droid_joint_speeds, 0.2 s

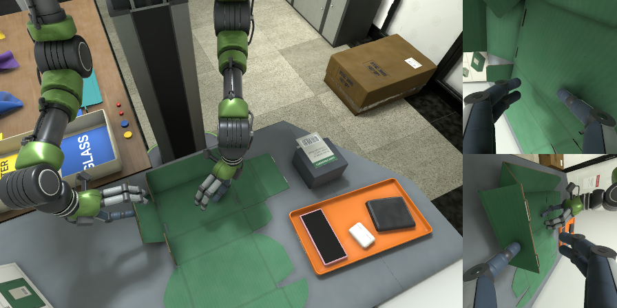R joints 13 8 86 13 -97 -101, 506 -186 146, 1 80 -60, 1 60 80, 61, tips 0 -40 145, 12 38 146, -12 38 146. L joints -19 4 76 3 -76 -43, 507 -2 41, 35 -61 -71, -33 63 -70, 56, tips 0 36 144, 12 -38 147, -12 -38 147. Torso joints 823. Base. Camera 861 -61 821, -52 18 -84, 34 94 0

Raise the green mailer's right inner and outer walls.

[-0.61, -0.12, 0.31, -0.28, -0.05, 0.60, 0.53, 0.000, 0.000, 0.000, 0.000, 0.000, 0.000, 0.000, 0.000, 0.000, 0.00, 0.00, 0.00, 0.00, 0.00, 0.00, 0.27, 0.000, 0.000, 0.000, 0.000, 0.000, 0.000, 0.000, 0.000, 0.000, 0.000, 0.000, 0.000, 0.00]
